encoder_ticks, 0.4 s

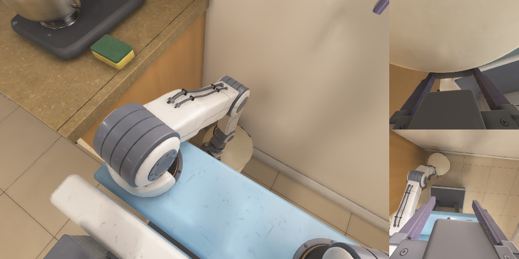R joints -21 0 85 0 95 21, 578 -68 1170, 0 0 -100, 0 -100 0, 80. L joints -8 114 64 -12 25 -1, 510 176 342, -39 14 -91, -35 -94 0, 80. Torso joints 622. Camera 213 34 1343, 38 25 -89, 54 -84 0
1804,2044,3016,2048,3132,2292,80,1962,3348,2781,1913,2338,2036,80,622

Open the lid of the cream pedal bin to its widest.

1804,2044,3016,2048,3132,2292,80,1962,3357,2771,1912,2337,2037,80,622
